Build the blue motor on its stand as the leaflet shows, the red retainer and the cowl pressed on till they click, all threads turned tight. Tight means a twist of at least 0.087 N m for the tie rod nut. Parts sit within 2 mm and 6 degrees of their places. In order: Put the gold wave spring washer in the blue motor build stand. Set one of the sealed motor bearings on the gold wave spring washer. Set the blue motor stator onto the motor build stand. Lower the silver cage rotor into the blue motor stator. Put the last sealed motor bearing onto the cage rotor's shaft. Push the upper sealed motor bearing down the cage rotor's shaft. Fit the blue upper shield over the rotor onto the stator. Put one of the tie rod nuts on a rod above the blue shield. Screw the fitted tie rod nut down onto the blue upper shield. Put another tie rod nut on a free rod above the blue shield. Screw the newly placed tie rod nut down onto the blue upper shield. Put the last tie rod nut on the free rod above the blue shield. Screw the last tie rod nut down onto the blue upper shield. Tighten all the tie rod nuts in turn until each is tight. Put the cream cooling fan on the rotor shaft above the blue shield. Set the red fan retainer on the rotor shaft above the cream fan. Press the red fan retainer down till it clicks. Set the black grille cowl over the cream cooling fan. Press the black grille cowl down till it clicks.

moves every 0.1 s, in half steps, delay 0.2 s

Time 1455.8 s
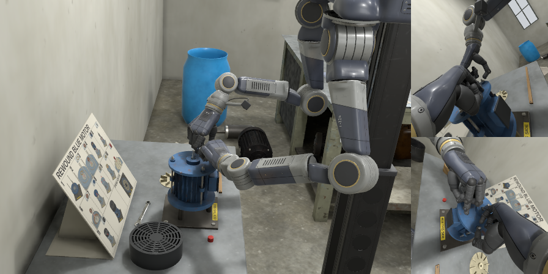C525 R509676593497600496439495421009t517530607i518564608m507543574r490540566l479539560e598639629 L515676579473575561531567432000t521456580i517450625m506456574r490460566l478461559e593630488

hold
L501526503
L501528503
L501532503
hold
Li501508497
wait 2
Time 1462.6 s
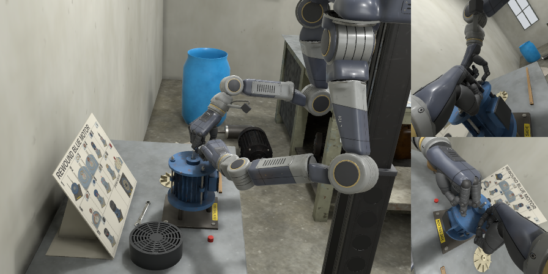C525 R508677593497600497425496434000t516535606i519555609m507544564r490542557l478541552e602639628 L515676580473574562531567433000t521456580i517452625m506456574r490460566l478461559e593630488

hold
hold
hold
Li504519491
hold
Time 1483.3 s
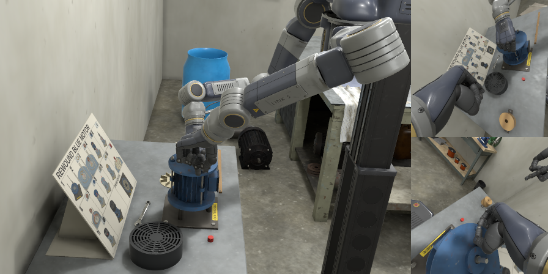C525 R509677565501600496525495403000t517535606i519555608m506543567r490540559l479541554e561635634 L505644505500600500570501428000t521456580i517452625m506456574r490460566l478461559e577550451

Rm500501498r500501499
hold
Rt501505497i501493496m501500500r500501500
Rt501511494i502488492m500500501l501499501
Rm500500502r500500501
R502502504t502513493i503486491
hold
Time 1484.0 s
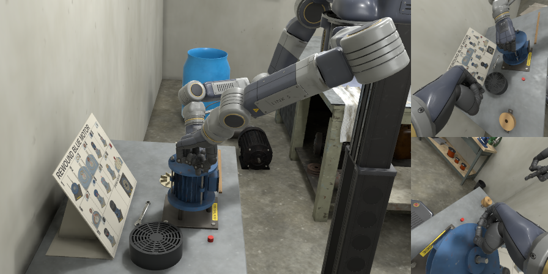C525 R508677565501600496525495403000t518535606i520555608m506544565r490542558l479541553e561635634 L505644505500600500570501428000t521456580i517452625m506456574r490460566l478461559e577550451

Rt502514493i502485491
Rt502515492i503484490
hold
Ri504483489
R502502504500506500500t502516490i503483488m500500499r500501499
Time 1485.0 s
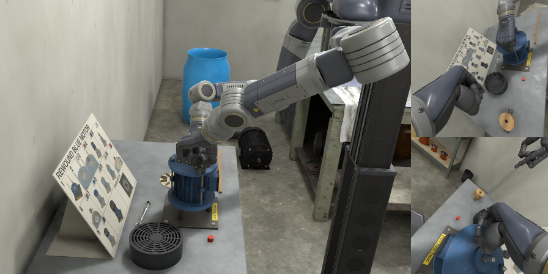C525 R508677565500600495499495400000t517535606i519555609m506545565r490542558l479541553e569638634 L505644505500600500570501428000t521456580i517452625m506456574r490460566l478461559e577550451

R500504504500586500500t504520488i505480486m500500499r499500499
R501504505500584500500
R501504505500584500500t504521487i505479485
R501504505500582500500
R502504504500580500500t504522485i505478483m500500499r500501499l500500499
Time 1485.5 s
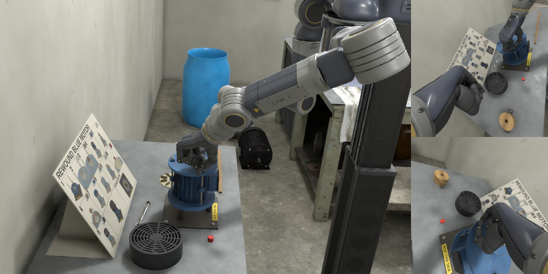C525 R508677565497600498422496437000t517535606i519555609m506544564r490542557l478541552e588640632 L505644505500600500570501428000t521456580i517452625m506456574r490460566l478461559e577550451

R501504505499556502500
R501504505499524502500
hold
hold
R500502504t506520488i504480486
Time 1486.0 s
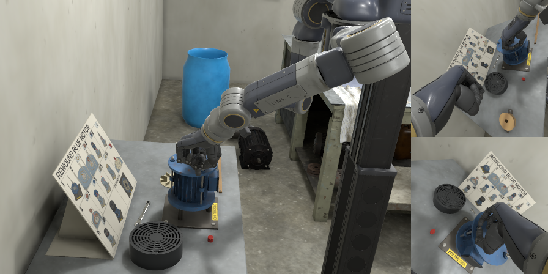C525 R508677565495600499402495480000t514535606i519555609m506544563r490543556l478541551e586640632 L505644504500600500570501428000t521456580i517452625m506456574r490460566l478461559e577550451

R500500504t502509496i501491495
Rt500499500i500501500
Rt500498500i500502500
Rt500497500i500504500
Rt500495501i500505500
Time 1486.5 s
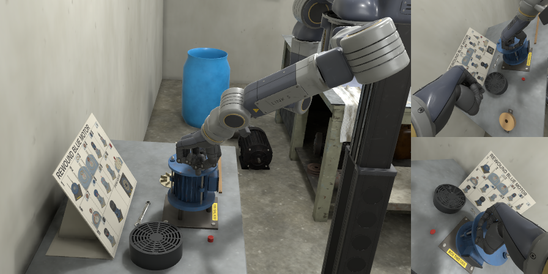C525 R508677565495600499402495480000t514535607i518555609m506544563r490543556l478541551e586640632 L505644505500600500570501428000t521456580i517452625m506456574r490460566l478461559e577550451

Rt501495500i499508499m500499504r500498503l500500502
Rt502498500i499505499m500499507r500499503l500499503
Rt503500499m500499507r500498507l501497504
R502488501500498500500m500500506l501498505
R500466504500494500500m500500504r500500504l500500503
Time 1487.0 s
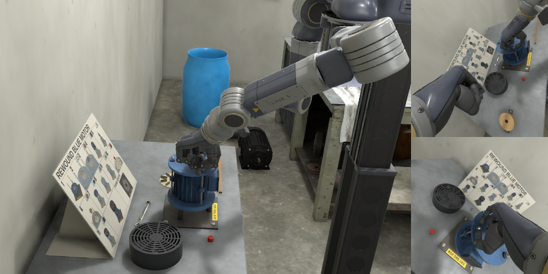C525 R508677566495600499402495480009t515529607i518563608m506543567r490542558l478541553e586640632 L505644505500600500570501428000t521456580i517452625m506456574r490460566l478461559e577550451

R486446512501482498500t501501500m500500503r500500502l500500503
R462438521501466498500r500500502
R438446533502452497500l501500502
R424468545502446497500
R424498550500446496500r500499501l501500501e436486518
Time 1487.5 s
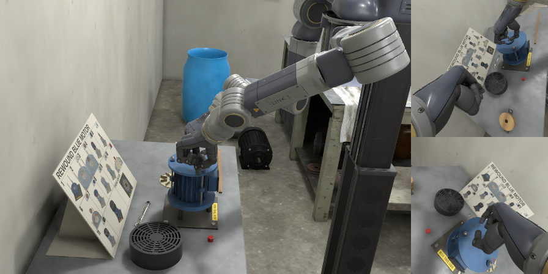C525 R502665568497600499408497462008t518530606i518564608m506543574r490541565l478539558e582640632 L505644505500600500570501428000t521456580i517452625m506456574r490460566l478461559e577550451

R437530544499454497500e447486522
R458546535500464500500
R480544521500474500500
R495532509500484500500
R501520503
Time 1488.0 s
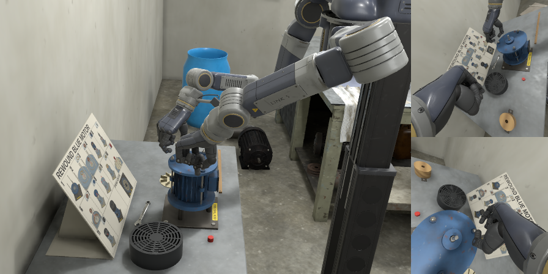C525 R486669579500600500429500429008t518531606i518564608m506543574r490540566l479539559e568637636 L504644505500600500570500428000t521456580i517452625m506456574r490460566l478461559e577550451

R502508501
R503502502
hold
hold
hold
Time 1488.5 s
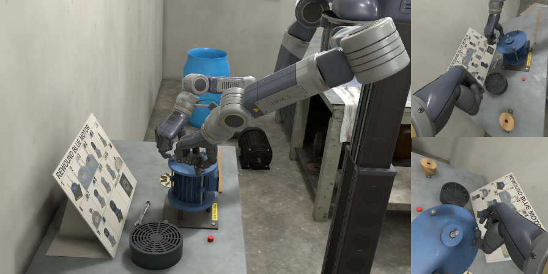C525 R485674580500600500435500424008t518531606i518564608m506543574r490540566l479539560e567637636 L505644505500600500570501428000t521456580i517452625m506456574r490460566l478461559e577550451

R502502501499498502500
R502506501
R502508501498500503500
R502508501496498502500
R503508502496498502500
R501506503498498503500
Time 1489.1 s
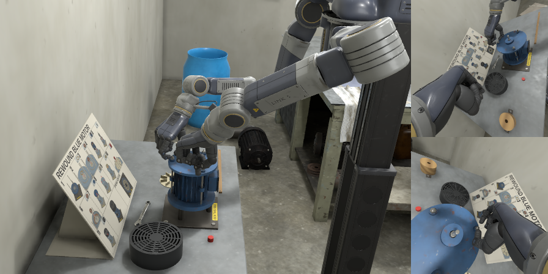C525 R484675580499600499435498424008t518531606i518564608m506543574r490540566l479539560e568637636 L505644505500600500570501428000t521456580i517452625m506456574r490460566l478461559e577550451

hold
R502500501499500502500
hold
hold
R502498504
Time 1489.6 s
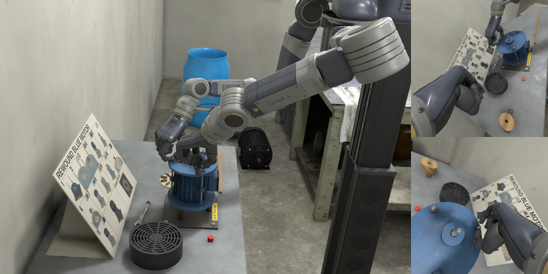C525 R484677580497600497436496423008t518531606i518564608m506543574r490540566l479539560e569637636 L505644505500600500570501428000t521456580i517452625m506456574r490460566l478461559e577550451

hold
Rt500504500i501495499
Rt500505500
R503498502i501495500
Ri500495500
Ri500495500
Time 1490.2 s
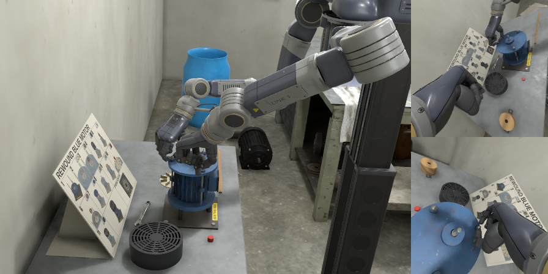C525 R484677580497600497436496423005t518532606i518562608m506543574r490540566l479539560e570637636 L505644505500600500570501428000t521456580i517452625m506456574r490460566l478461559e577550451

R502498501t500496500i500495500
Rt500498500i500499500
Rt500501499i500498498m500500499r500500499l500500499
Rt500504498i501497497m500500497r500500497l500500497
Rl501500497
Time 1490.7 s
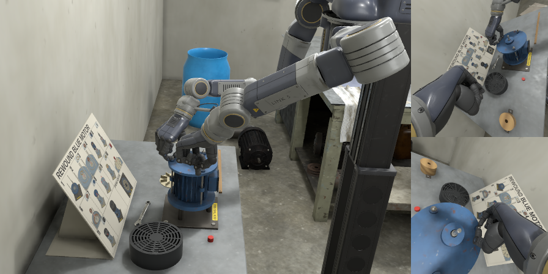C525 R484677579497600497436496423001t518534606i519556609m506543574r490540566l479539560e570637636 L505644505500600500570501428000t521456580i517452625m506456574r490460566l478461559e577550451

Rt500503498i501496498m500500497r500500497
Rt500503499m500500497r500500497l501501498
Rm500500497l500500498
Rm500500497r500500497l500500498
Rm500500497r500500497l500500498
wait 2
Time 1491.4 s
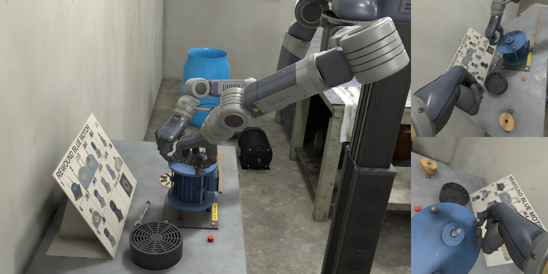C525 R484677579497600497436496423000t518535606i519556608m507543568r490540561l479539555e570637636 L505644505500600500570501428000t521456580i517452625m506456574r490460566l478461559e577550451

R503500502t501509496i502491495m500501500r500502500l500501499
Rt502516491i503484490m500501500r500502500
R503502502t503522486i504480485m500501499r500502499l500501499
Ri503479484m500501498r500501498l500501499
Rm500501498
Rr499501498l500501499
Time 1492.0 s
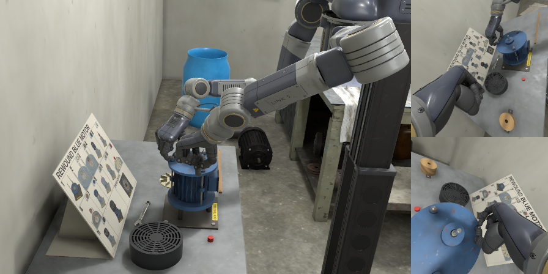C525 R484677579497600497436496423000t517535606i519556608m507544566r490542559l478541553e570637636 L505644505500600500570501428000t521456580i517452625m506456574r490460566l478461559e577550451

Rt504522485m500500499
hold
R502502504500506500500
R501502503500540500500
R501502503500578500500e544512466
R502504504500592500500e541510455
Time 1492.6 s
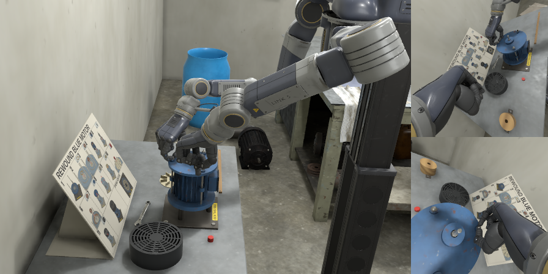C525 R484677579497600497435496424000t517535606i519556608m507545563r489543556l478542551e570637636 L505644505500600500570501428000t521456580i517452625m506456574r490460566l478461559e577550451

R501504505500594500500e522504459
R501504505500596500500e499498460
R502504504500600500500
R502504504500604500500
R502504504500602500500
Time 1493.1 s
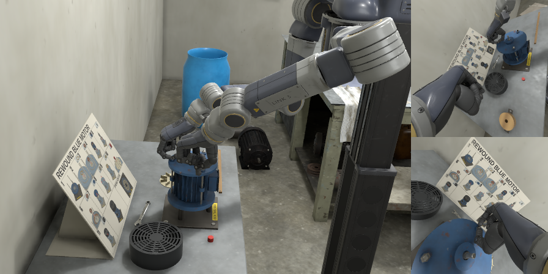C525 R484677580496600500400496494000t516535606i519555608m507545563r489543556l478542551e577639626 L505644505500600500570501428000t521456580i517452625m506456574r490460566l478461559e577550451

R502502504502572501500
R501502503502532501500
R501494503
R501484503
R501478503
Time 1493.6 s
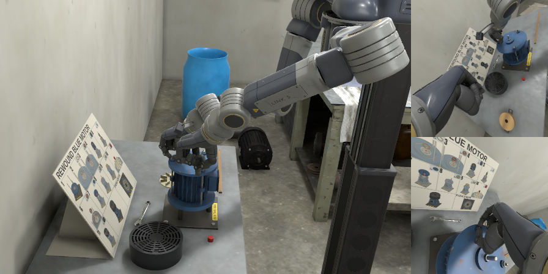C525 R485677580497600503420495560000t515535606i519556608m507545563r489543556l478542551e567635616 L505644504500600500570501428000t521456580i517452625m506456574r490460566l478461559e577550451

R501474503t506523484m500500499
R501474503t506526481i505480484
R500482500
Rt503521487i504483488
hold
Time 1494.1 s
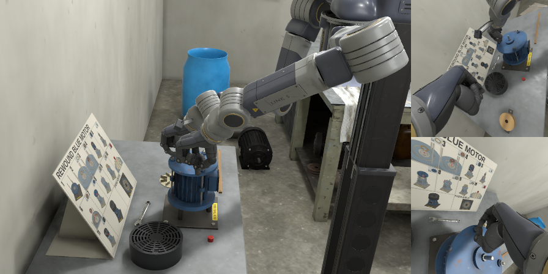C525 R484673580496600503421495561000t518540604i520549605m507545563r489543556l478542551e566635615 L505644505500600500570501428000t521456580i517452625m506456574r490460566l478461559e577550451

Rt503521486i504483487
hold
Rt503520486i504484487
R503498502m500500501
Rt502516489i503487490m500501498r500501498l500501498
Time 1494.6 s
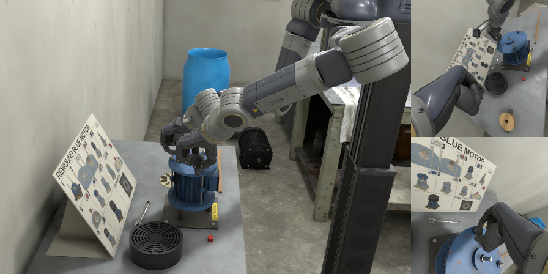C525 R484673580497600503421495561000t518541606i520549606m507545562r489543556l478542551e566635615 L504644505500600500570500428000t521456580i517452625m506456574r490460566l478461559e577550451

Rt501511492i502491493
Rt501507495i501495496r500501498
R501488505500496500500t500505496i501498497
R502468513500486500500t500497498i500506500m500499505r500497503l501498502
R506456517498474499500t500489501i499514502m500498511r500499507l501497507
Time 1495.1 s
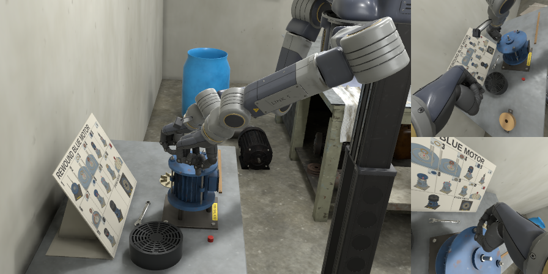C525 R484673580497600503421495561000t518541605i520550606m507546561r490543555l477543549e566635615 L505644505500600500570501428000t521456580i517452625m506456574r490460566l478461559e577550451

R514456520498460499500t500486503i499517503m500498512r500498508l501497507
R524466522498450499500t500489502i498512502r500499505
R535476523498446499500t500496500i499504500m500500504r500500502
R544486524499446497500i499500500r500500502l500500502
R552498526499446497500t500501500i499498500r500500502
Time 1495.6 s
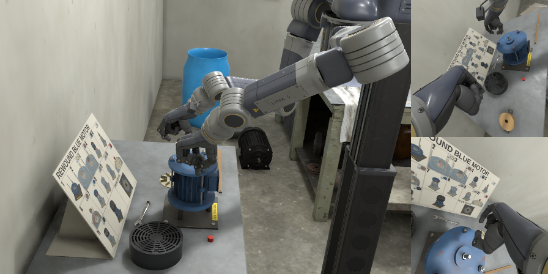C525 R486664584497600502408496540009t517530606i519565608m507543571r490541561l478540556e572638622 L505644505500600500570501428000t521456580i517452625m506456574r490460566l478461559e577550451

R558510528501444498500t500501500r500500502
R561522527500444500500r500500502l501500502
R557530522498448499500t500501500
R550536518499452497500i500499500r500499501
R536536514501462498500r500499501
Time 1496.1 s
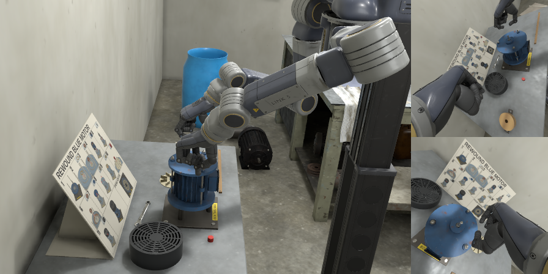C525 R501664591498600500401498483011t518528606i518565608m507544574r490541565l478539558e592640631 L505644505500600500570501428000t521456580i517452625m506456574r490460566l478461559e577550451

R520532510501476498500t500501500
R510524503501486498500
R505516503
R503508502
hold
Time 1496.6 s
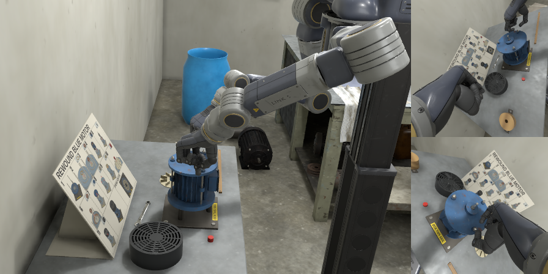C525 R509672593500600500410500455009t518529606i518564608m507543574r490540566l479539560e602639634 L505644505500600500570501428000t521456580i517452625m506456574r490460566l478461559e577550451

hold
hold
R502504501499500502500
R502508501498500503500
R502510501498500503500
R502508501498500503500
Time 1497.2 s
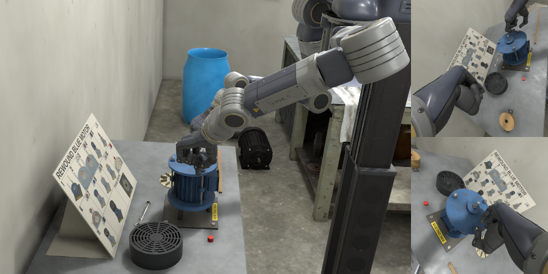C525 R509674593500600500411500454009t518530606i518564608m507543574r490540566l479539560e603639634 L505644505500600500570501428000t521456580i517452625m506456574r490460566l478461559e577550451

R502508501498502503500
R502508501498502503500
hold
hold
hold
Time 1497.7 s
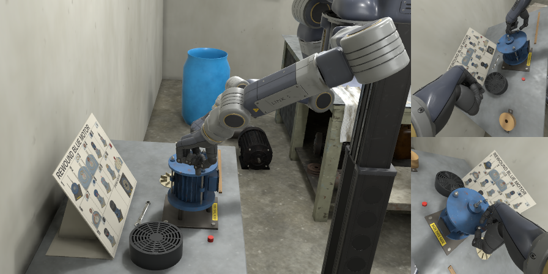C525 R509677593497600498411496455009t518530606i518564608m507543574r490540566l479539560e605638634 L505644505500600500570501428000t521456580i517452625m506456574r490460566l478461559e577550451

Rt500504500i501495500
hold
R503498502t500504500i501495499
Ri500495500
Rt500502500i500495500
Rt500502500i500495500
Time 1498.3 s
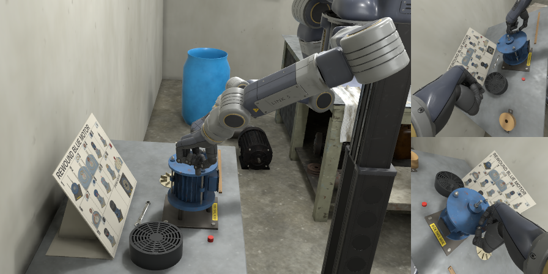C525 R509677593496600498411496455004t518533606i518560608m507544574r490540566l479539560e605638634 L505644505500600500570501428000t521456580i517452625m506456574r490460566l478461559e577550451

Rt500502500i501495500
Rt500499500i500499499
Rt501501498i501497497m500500499r500500499l500500499
Rt501503498i501496497m500500497r500500497l500500497
Ri501495497
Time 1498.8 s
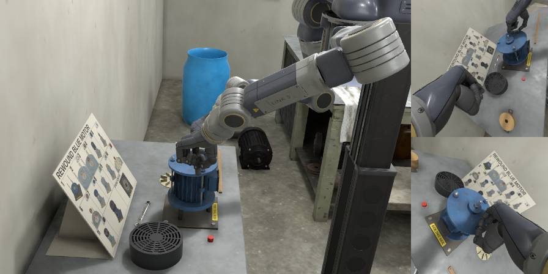C525 R509677593496600498411496455000t517535607i519555609m507544574r490540566l479539560e605638634 L505644505500600500570501428000t521456580i517452625m506456574r490460566l478461559e577550451

Ri501495498m500500497r500500497
Rm500500497r500500497l501501498
Rm500500497l501501498
Rm500500497r500500497l501501498
Rm500500497r500500497l500500498
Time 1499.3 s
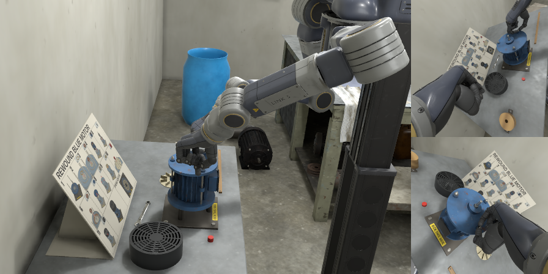C525 R509677593496600498411496455000t518535606i519556608m507544570r490540563l478539557e605638634 L505644505500600500570501428000t521456580i517452625m506456574r490460566l478461559e577550451

hold
Rm500501498r500501498l500500498
hold
hold
hold
Rm500500499r500502499l500501499
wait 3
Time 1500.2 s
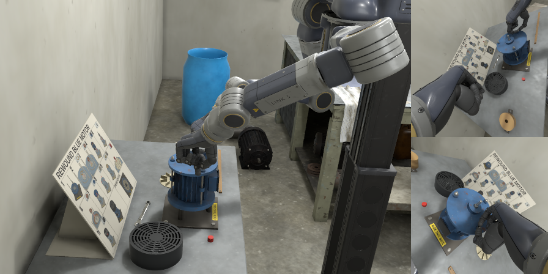C525 R509677593496600498411496455000t518535606i519555608m507545565r490542557l478541552e605638634 L505644505500600500570501428000t521456580i517452625m506456574r490460566l478461559e577550451

hold
R503502502t500506497i501493496m500500501r500500501l501500501
Rt501512494i502487492
Rt502520488i504481486
Rt502522486i504479484m500500499r499500499
R503504502t503522486i505478484l500500499
Ri505478483m500500498r500500498
hold
R502504504r500501499l500500499
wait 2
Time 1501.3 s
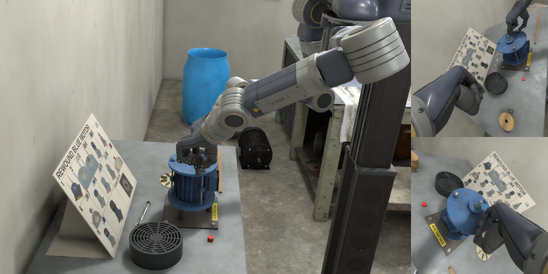C525 R509677593496600498411496455000t518535606i519555609m507545564r490542557l478541552e605638634 L505644505500600500570501428000t521456580i517452625m506456574r490460566l478461559e577550451

hold
R504504505502532501500
R504506505500564500500
R504506505500576500500
R504506505500582500500
R504504505500586500500
R504504505500592500500
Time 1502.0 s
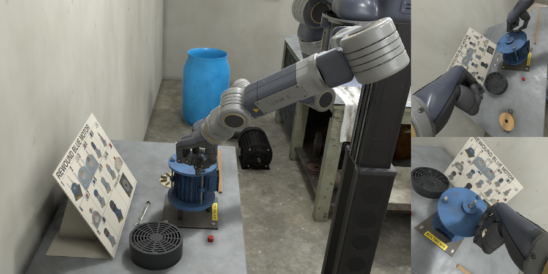C525 R509677593496600499401496491000t518535606i519555609m507545563r490543556l478541551e605638635 L505644505500600500570501428000t521456580i517452625m506456574r490460566l478461559e577550451

R504504505502588501500
R504504505502556501500
hold
hold
hold
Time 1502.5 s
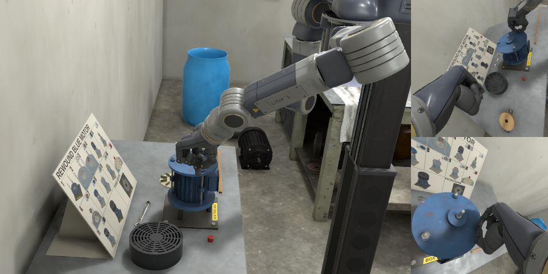C525 R509677593495600503418495557000t515535606i519556609m507545563r490543556l478541551e588640632 L505644504500600500570501428000t521456580i517452625m506456574r490460566l478461559e577550451

hold
hold
R506502506t504517490i503483488
Rt502505497i501495497
Rt500499500i500501500
Rt500497500i500502500
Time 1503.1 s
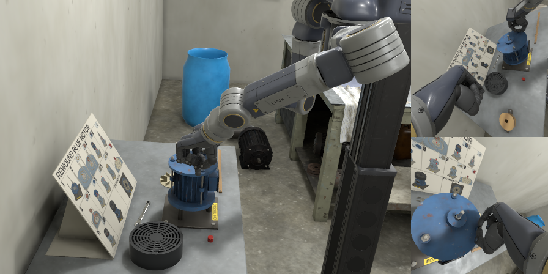C525 R509677593496600503420495560000t515535606i519556609m507545563r490543556l478541551e588640631 L505644504500600500570501428000t521456580i517452625m506456574r490460566l478461559e577550451

R504500505t499496501i499504500
Rt500495500i499506500m500500501
Rt501497500i499507499m500499505r500500503l501498503
Rm500498507r500498506l501498505
R500500500t502500500m500499507r500499504l500499504
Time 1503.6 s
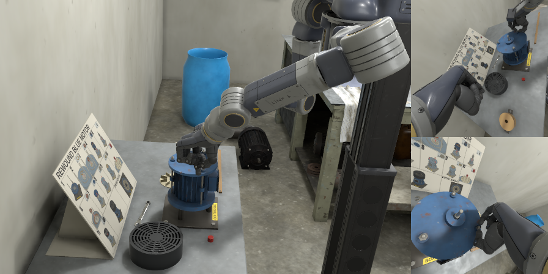C525 R509677594496600503420495560007t515530607i518561609m507545564r490543556l478541551e588640632 L505644505500600500570501428000t521456580i517452625m506456574r490460566l478461559e577550451

R500500500i499500500m499500506r500498505l500500502
Rr500499504l500500502
Rr500498503
Rm500500501r500500502
Rm500500501r500500502l500500502
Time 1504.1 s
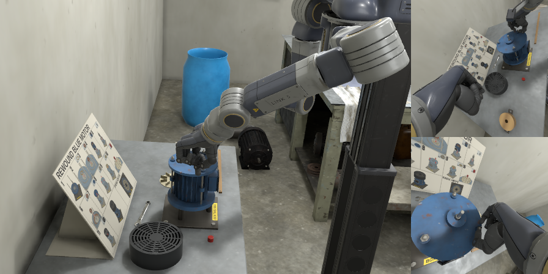C525 R509677593496600503420495560009t517530606i518564608m506543573r490541564l478539556e588640631 L505644505500600500570501428000t521456580i517452625m506456574r490460566l478461559e577550451

R502490501500498500500
R501474503498494499500
R495462501498482499500l501500501
R489462498501464498500
R480466495501450498500
R470470491498446499500
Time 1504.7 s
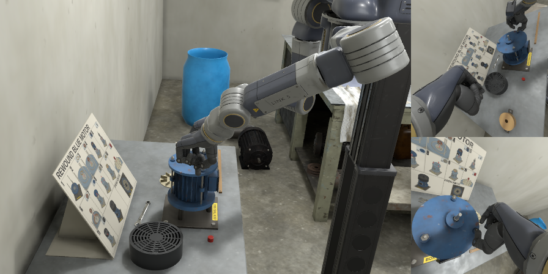C525 R508672593496600502416496555009t517530606i518564608m506543574r490540566l478539559e588640631 L505644505500600500570501428000t521456580i517452625m506456574r490460566l478461559e577550451

R465474488498446499500
R462480486498444499500
R459488483498444499500
R460496481501444498500
R463502480500444500500
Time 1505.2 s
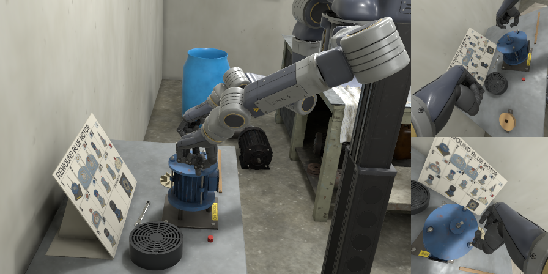C525 R501665590497600501401497513009t517530606i518564608m506543574r490540566l479539559e588640631 L505644505500600500570501428000t521456580i517452625m506456574r490460566l478461559e577550451

R466510479500444500500
R468516479500444500500
R471522478501444498500
R476526481501448498500
R485524486500452500500
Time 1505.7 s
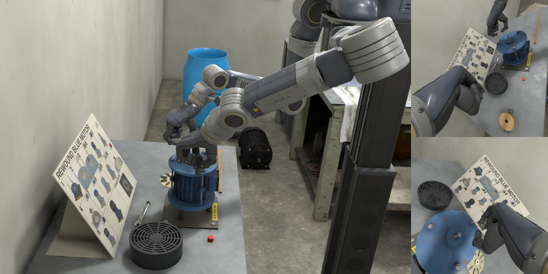C525 R489666584499600500410499456009t517530606i518564608m506543574r490540566l479539559e578639629 L505644505500600500570501428000t521456580i517452625m506456574r490460566l478461559e577550451

R492520490500462500500
R498516496500474500500
R502512501500486500500
R503508502
R503504502
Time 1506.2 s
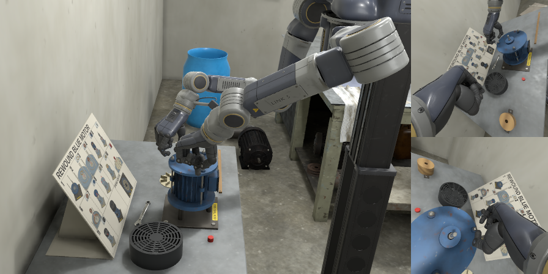C525 R484673580500600501434501425009t517530606i518564608m506543574r490540566l479539559e569637630 L505644505500600500570501428000t521456580i517452625m506456574r490460566l478461559e577550451

hold
hold
R501500503
hold
R502502501499498502500
R502504501496498502500
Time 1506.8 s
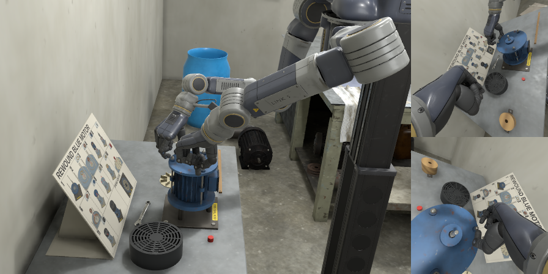C525 R484674580500600501436501423009t517530606i518564608m506543574r490540566l479539559e569638630 L505644505500600500570501428000t521456580i517452625m506456574r490460566l478461559e577550451

R503508502496500502500
R503508502496500502500
R502508501496500502500
R502508501495500504500
R502506501
